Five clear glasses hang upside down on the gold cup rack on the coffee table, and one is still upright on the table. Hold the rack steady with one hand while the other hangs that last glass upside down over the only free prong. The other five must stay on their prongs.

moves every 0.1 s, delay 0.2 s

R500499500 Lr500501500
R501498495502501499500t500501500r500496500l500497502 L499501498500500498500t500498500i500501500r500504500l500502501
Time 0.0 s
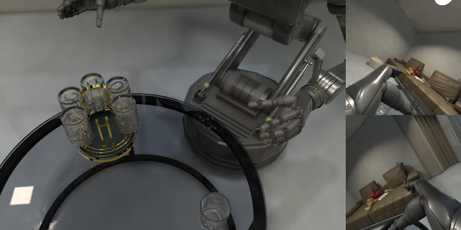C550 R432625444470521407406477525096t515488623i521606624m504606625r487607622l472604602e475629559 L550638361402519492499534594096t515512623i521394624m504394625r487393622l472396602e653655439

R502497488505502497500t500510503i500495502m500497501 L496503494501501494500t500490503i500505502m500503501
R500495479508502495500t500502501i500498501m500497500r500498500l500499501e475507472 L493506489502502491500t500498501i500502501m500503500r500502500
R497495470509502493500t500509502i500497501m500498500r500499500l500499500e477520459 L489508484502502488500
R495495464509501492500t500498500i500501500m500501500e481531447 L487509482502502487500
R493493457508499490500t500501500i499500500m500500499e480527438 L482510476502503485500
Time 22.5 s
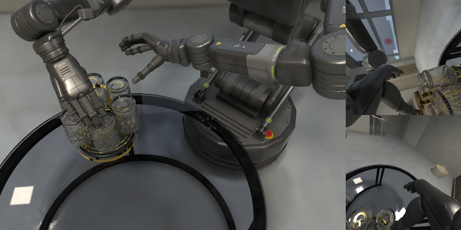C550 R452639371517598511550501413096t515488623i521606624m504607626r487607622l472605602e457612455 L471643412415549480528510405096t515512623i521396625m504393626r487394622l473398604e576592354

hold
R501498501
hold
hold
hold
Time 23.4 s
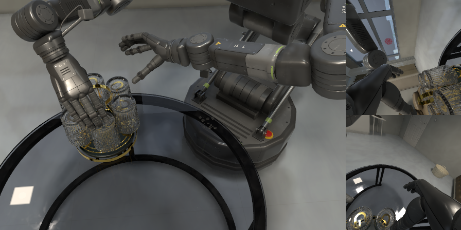C550 R452640372517598511550501413096t515488623i521606624m504607626r487607622l472605602e457612455 L471643412415549480528510405096t515512623i521396625m504393626r487393622l472396602e576592355

done
